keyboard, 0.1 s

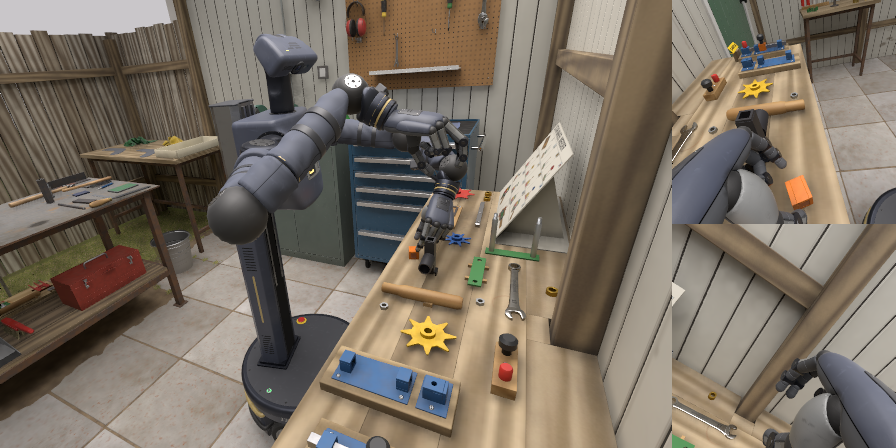R 190 196 650, 39 92 -8, 82 -39 -42, 43, tips 15 18 124, 24 75 125, 6 76 125, -10 40 66, -21 39 60. L 188 460 830, -41 91 6, 15 0 99, 33, tips 15 -14 125, 15 -79 125, 6 -43 74, -10 -40 66, -21 -39 60. Base. Camera 508, -3 42 90, 100 8 0

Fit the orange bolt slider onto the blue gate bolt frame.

L> f7 x5 thumb 0 -1 0 index 0 2 0
